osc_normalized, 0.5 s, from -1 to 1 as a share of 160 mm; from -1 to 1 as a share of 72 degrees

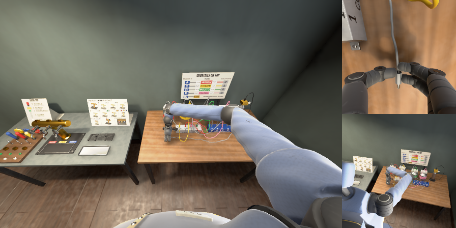R 774 -31 31, 1 1 -100, -98 19 -1, 5, tips 0 -17 158, 15 6 160, -15 15 160. Base. Camera 142 -10 970, 71 -5 -70, -8 -100 0

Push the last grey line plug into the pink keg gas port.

[-0.707, -0.060, 0.024, 0.068, -0.016, 0.001, 1.00, 0.000, 0.000, 0.000, 0.000, 0.000, 0.000, 0.000, 0.000, 0.000, 0.000, 0.000, 0.000]
